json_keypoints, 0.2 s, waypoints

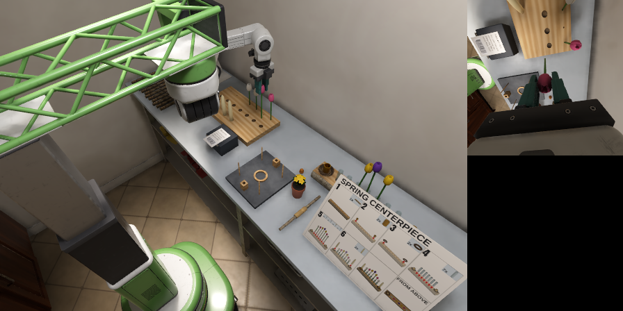R 735 176 295, 0 1 -100, 100 0 0, 28. Base. Camera 51 -592 1057, 35 55 -76, 79 -61 -8
{"arm": {"points": [735.1, 174.4, 414.8, 710.6, 175.9, 294.9, 758.5, 175.9, 294.7]}, "base": [0.0, 0.0, 0.000]}

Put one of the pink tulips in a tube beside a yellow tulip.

{"arm": {"points": [741.1, 106.7, 421.0, 717.8, 107.5, 301.1, 762.8, 107.5, 300.8]}}
